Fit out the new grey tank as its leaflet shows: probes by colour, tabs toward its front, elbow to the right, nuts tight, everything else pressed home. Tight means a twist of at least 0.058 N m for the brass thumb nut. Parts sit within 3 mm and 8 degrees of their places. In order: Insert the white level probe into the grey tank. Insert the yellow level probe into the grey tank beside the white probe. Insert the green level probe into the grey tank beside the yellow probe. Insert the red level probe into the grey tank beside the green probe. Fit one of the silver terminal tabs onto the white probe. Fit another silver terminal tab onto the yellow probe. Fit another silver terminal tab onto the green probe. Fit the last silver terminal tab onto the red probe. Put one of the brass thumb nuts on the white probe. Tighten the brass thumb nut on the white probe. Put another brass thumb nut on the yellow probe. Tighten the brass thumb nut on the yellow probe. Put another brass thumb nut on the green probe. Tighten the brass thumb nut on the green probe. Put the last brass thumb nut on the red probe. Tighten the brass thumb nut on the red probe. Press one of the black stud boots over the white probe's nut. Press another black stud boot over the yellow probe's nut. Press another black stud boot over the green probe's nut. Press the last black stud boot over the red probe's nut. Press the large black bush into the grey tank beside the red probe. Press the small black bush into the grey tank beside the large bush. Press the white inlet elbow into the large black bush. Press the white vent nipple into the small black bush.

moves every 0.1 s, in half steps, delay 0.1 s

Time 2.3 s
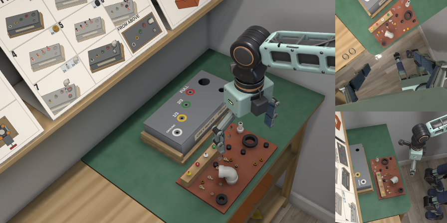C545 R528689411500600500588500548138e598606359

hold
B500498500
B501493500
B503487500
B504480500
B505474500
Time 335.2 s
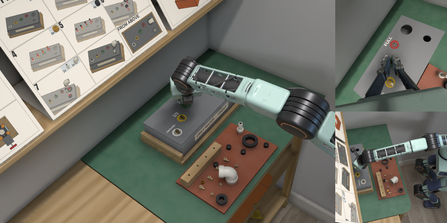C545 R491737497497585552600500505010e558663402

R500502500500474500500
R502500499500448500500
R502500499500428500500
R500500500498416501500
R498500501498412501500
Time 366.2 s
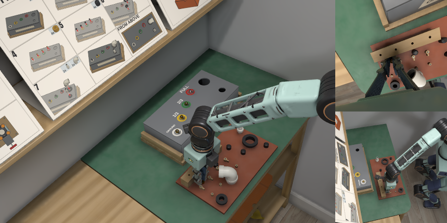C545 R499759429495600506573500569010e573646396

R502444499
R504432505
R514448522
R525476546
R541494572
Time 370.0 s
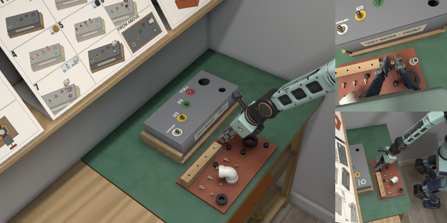C545 R523755468459585534565501576019e599634403

R500500500
hold
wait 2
R500502500
R500504500
R499508498
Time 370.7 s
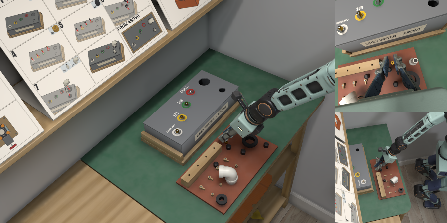C545 R523755468459585534564501576019e599634403

R499512498
R499516498
R500516500
R500510500
R502506499
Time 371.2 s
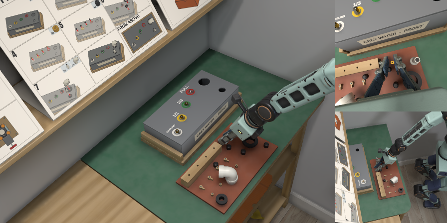C545 R523758468459585534565501576019e597635405

hold
hold
hold
R500500500500500500482
hold
hold
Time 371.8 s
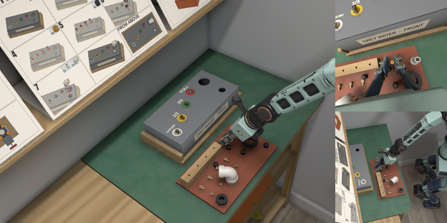C545 R523759468459585534565501576017e597635405

hold
hold
hold
hold
hold
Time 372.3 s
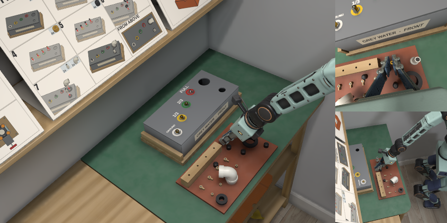C545 R523759468459585534564501576010e597635405

R500488500
R499472503
R494442511500496500500
R483418527500492500500
R467404555499486498500e520496511
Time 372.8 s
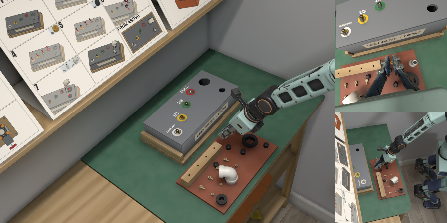C545 R522750470458585533563501578010e600633403

R451412579499478498500e501510539
R438436595500474500500e483528570
R435462605499472503500e472546590
R433486606500470504500
R434496603502472504500
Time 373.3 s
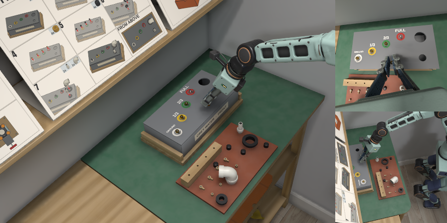C545 R508732493453586522544501590010e599639416

R442500595503476503500
R450502577503480503500
R467500551502486504500
R483502527
R494508511503498501500
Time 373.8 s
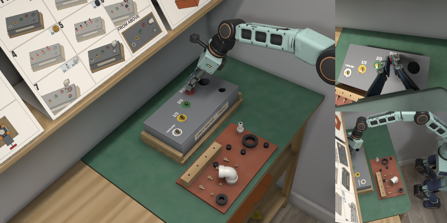C545 R495732513449585513527502596010e589659438

R496514502
hold
hold
hold
hold
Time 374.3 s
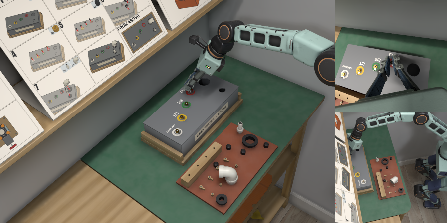C545 R495733514449585513526501597010e589660439

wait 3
R500502500
hold
R500504500498500501500
R500504500
R501506502
R500506500
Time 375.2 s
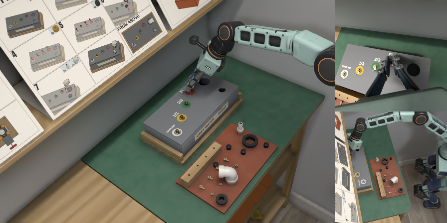C545 R495734514448585513526502597010e589661440

hold
R500504500
hold
hold
hold
R502500499502514499500
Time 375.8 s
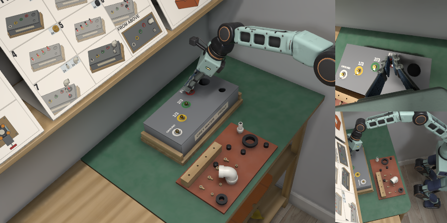C545 R495735514448585512526502597010e589661440

R504502500502530499500
R504502498500552500500
R504504500499572498500
R504504498498586496500
R504504498497592497500
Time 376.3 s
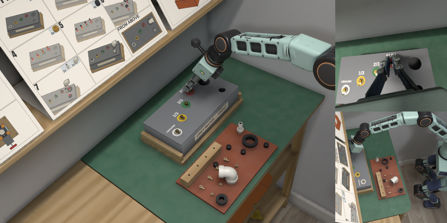C545 R495735514456584531559501581010e583655429

R504504498499590498500
R504502498500582500500
R503502497500562500500
R501502497500542500510
R501502497500512500507
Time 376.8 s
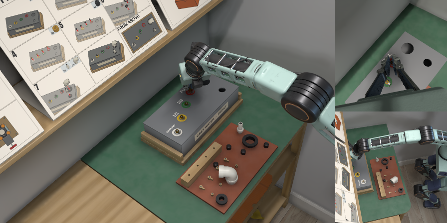C545 R495736514490585552598501518010e562664414

R500500500500484500500
R500500500500456500500
R500500500500434500500
R502500499498418501500
R500500500498410501500
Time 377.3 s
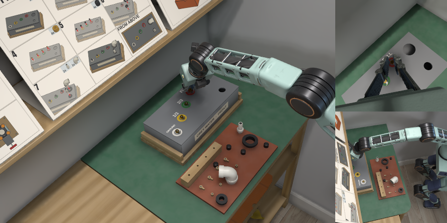C545 R495736513479585548592500539017e568658416

R498500501500402500500
R497498499498402501500
R498496501499408503500
R501498502499414503500
R500498500497432503500
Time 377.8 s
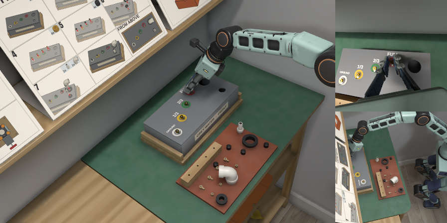C545 R495736513450585516530500595017e589659439

R500500500497454503483
R500502500498482501500
R500502500500510500500
R500502500500538500500
R500502500500560500500e495430441
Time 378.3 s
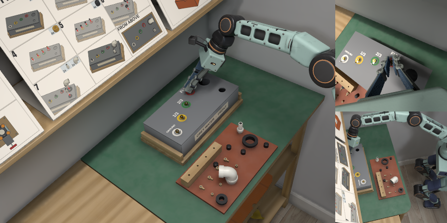C545 R496735514446584498499501600011e590670448

R500504500499578498500
R501504502499592498500
R501504502499598498500
R503504501499596498500
R503502501499592498500
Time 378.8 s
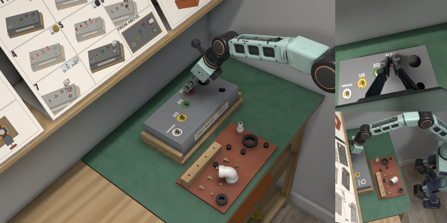C545 R495736513460585535567501575010e581654426

R501502502499584498500
R500502500500572500500
R500500500502550499500
R500500500502526499510
R500500500500498500507
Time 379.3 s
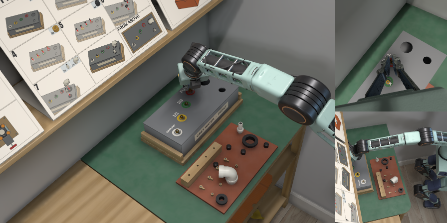C545 R495736513493585552599500513010e561665414

R500502500500470500500
R500500500500446500500
R500500500498428501500
R500500500498414501500
R499500498498406501500
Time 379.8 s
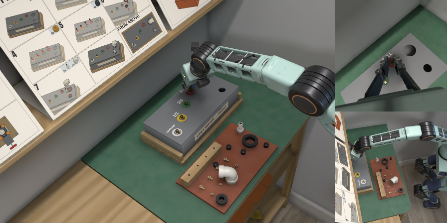C545 R495736514477585547590500544017e570658417

R497498499499402503500
R498498501499402503500
R501498502499410503500
R500498500499422503500
R500498500499442503500
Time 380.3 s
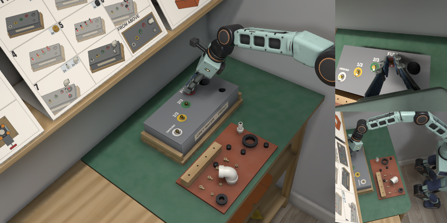C545 R495736514449585512524500597017e589661441

R500500500498466501483
R499500498498494501500
R498502501498520501500
R500502500500546500500
R500502500500568500500
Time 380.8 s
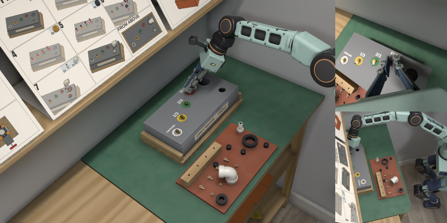C545 R496735514446584500503501600011e590668447

R500504500499584498500
R501504502499594498500
R501504502497598499500
R501504502497596499500
R500502500499588498500
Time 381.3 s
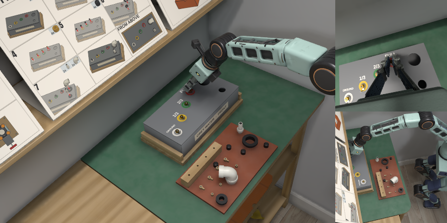C545 R495736514463585538572501569010e579655425

R500502500502580499500
R500500500500564500500
R500500500500542500510
R500500500500514500507
R500502500501488502500
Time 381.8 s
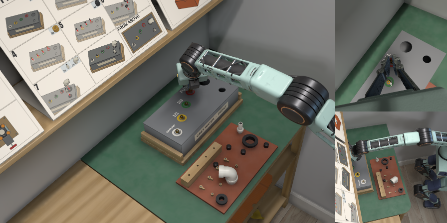C545 R495736514495585552599500510012e561666415

R501500502501460502500
R500500500500438500500e554446515
R500500500498420501500
R499502498498410501500
R500500500500406500500
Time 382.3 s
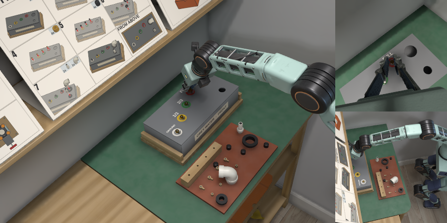C545 R495736513474585545587501550017e571657419

R497498499500402500500
R498496501499406503500
R501498502497412503500
R501498502497428503500
R500500500499448503500
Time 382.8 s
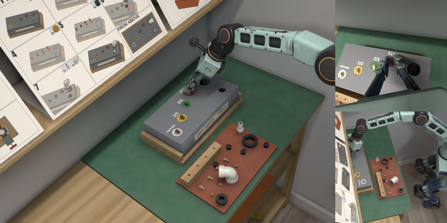C545 R495735514448585510519500598017e589662442

R500500500498470501500
hold
R500502500
hold
hold
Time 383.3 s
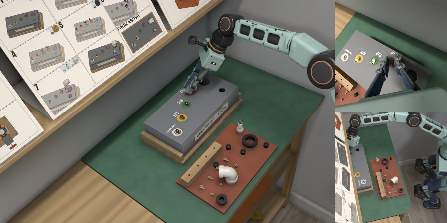C545 R496735514447584495493501600017e589672449

R500500500500512500483
R500500500500526500500
R499498498500548500500
R500500500502568499500
R500500500501584497500
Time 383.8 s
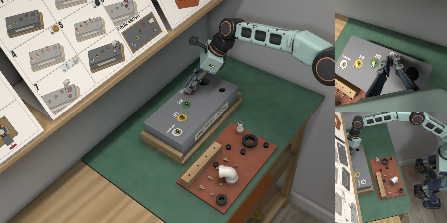C545 R495735514447584506514502599011e590664444

R502502499499594498500
R503502501497596499500
R503502501497596499500
R502500499499590498500
R502500499502582499500
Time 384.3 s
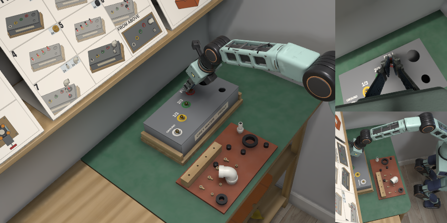C545 R495736514470585543583502555010e574656421

R501498497502564499500
R499498498500542500510
R499498498500514500507
R499500498500488500500
R500502500500460500500
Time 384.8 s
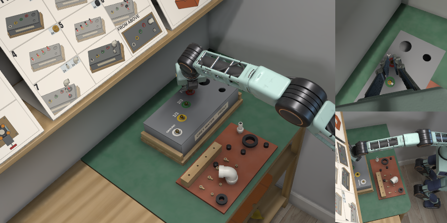C545 R495736513495585552600500509018e560666414

R501502502500438500500
R502500499498420501500
R499500498498410501500e587464563
R500498500500406500500
R497500499498402501500
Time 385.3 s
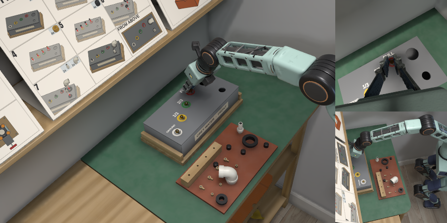C545 R495736513467585540577501563017e576655422

R498496501499404503500
R499498503499414503500
R500498500497430503500
R501502502497452503500
R503500501499476503483
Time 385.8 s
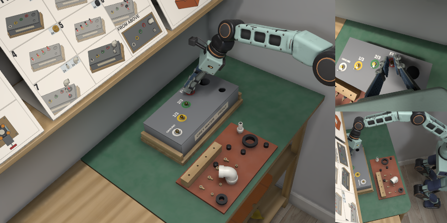C545 R495735513447585503507501600017e589666445

R499500498500504500500
R497500499500532500500
R498500501500556500500
R500502500499576498500
R500502500499588498500
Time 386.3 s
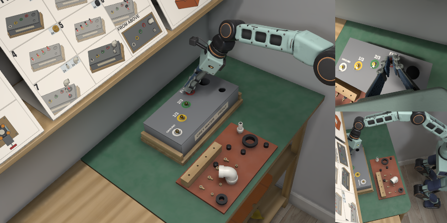C545 R495735514447584509519501598011e590663442

R502502499499596498500
R502502499499596498500
R500502500500594500500
R500500500500588500500
R500500500500574500500
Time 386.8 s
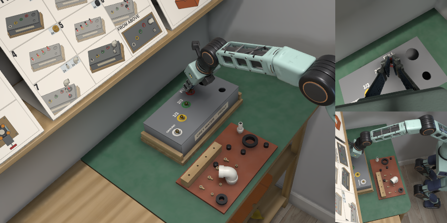C545 R495736514474585546587501548010e571657419

R500500500500554500500
R500500500500532500510
R499500498500504500507
R499500498500476500500
R503498501500450500500
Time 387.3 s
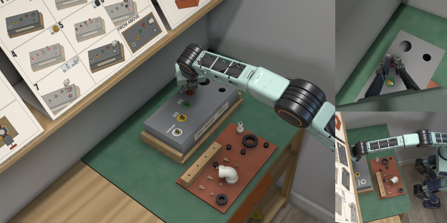C545 R495736513495585552600500510017e560667414

R501500502498430501500
R500502500499416503500
R499502498501408502500
R499498498500404500500
R498496501498402501500
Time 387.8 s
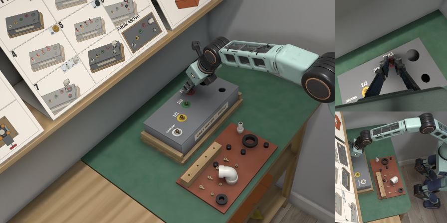C545 R495737513464585538573500568017e578655424

R499496503499408503500
R500498500499418503500
R500500500499436503500
R501502502497460503483
R500502500498488501500
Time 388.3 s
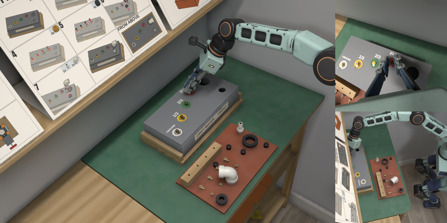C545 R495735514447585502504500600017e590667446

R500502500500514500500
R500500500500542500500
R500500500500566500500e488428436
R500500500499580498500
R500502500499590498500
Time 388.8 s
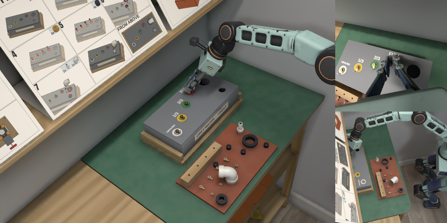C545 R495736514448584513525501597010e589661441

R503502501499594498500
R503502501499596498500
R502500499499590498500
R500500500500586500500
R500498500500572500500
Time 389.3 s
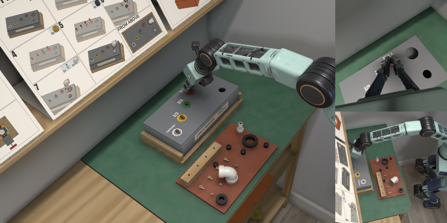C545 R495736514476585546590501545010e570657418

R499498498502548499500
R499498498502522499510
R499498498500494500507
R500500500498468501500
R500502500498444501500
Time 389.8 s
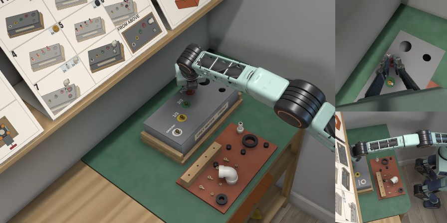C545 R495736513495585552599500510018e560666414

R500502500499424503500
R502500499501414502500
R500500500500408500500
R497498499498402501500
R498496501498402501500
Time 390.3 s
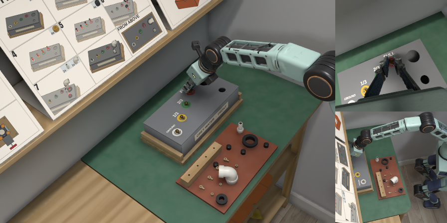C545 R495737513463585537570500572017e579655425

R501496502499410503500
R500500500497422503500
R501502502497444503500
R500502500499464503500
hold
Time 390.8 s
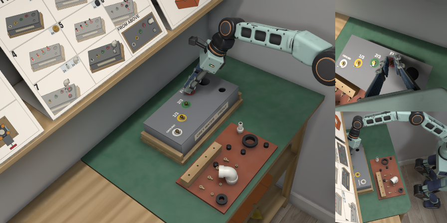C545 R495735514447585500502501600017e590668447

R500500500500496500500
hold
hold
R500502500500512500483
R500502500500528500500
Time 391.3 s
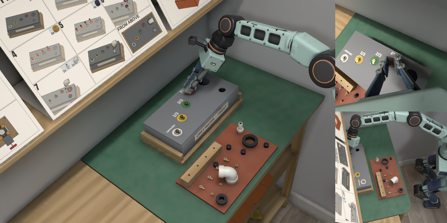C545 R495735514446584496495501600017e589671449

R501498497500548500500
R500498500500566500500
R500500500499582498500
R502500499499592498500
R502500499499594498500
